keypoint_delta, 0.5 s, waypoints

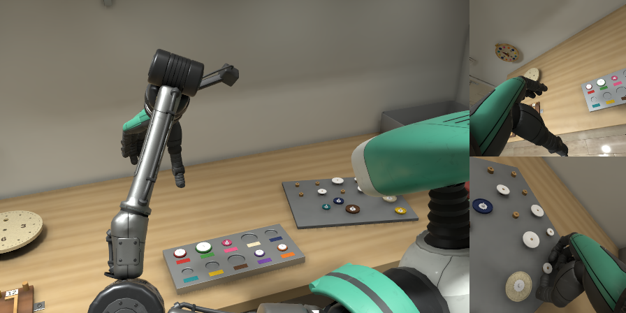R 408 727 1251, -1 100 0, -60 0 80, 15, tips 18 26 106, 17 68 108, 6 43 74, -10 40 66, -22 39 60. L -134 393 770, 0 100 0, 57 0 -82, 96, tips 15 12 123, 21 -106 124, 4 -106 125, -13 -107 122, -28 -104 102. Base. Camera 1578, -1 44 90, 100 3 0

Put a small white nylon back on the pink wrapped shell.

R500500500495500507505499493t500505500i501492500m500500499r499500500l500500500 L500500500500500500500501500 B500499500
